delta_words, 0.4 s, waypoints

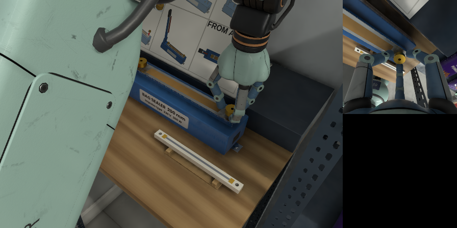R 143 415 449, 0 100 -1, 83 -1 -55, 32, tips 0 -24 146, 21 12 147, -21 12 147. Base. Camera 517, 3 70 72, 100 -4 0

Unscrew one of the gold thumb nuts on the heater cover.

R right 0 cw 42 close 6t500505500i496497500m505498500 B500500500
